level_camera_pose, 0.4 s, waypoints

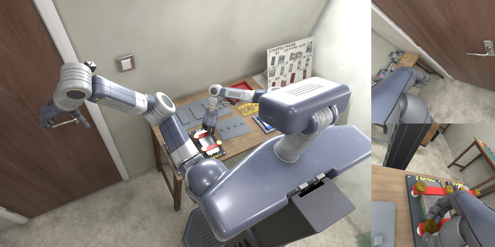R 187 1006 709, 0 100 -1, -20 -1 -98, 21, tips 15 28 124, 24 63 125, 7 64 125, -10 40 65, -21 39 59. L -348 552 408, 0 100 0, 98 0 -18, 96, tips 15 12 123, 21 -106 124, 4 -106 125, -13 -107 122, -28 -104 102. Base. Camera 1919, 3 80 60, 100 -4 0
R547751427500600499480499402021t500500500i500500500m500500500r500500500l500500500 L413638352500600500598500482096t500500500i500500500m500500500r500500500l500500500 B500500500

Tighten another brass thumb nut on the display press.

R547751427500600500471500404003t503532487i497485495m499487494r500500495l501501496
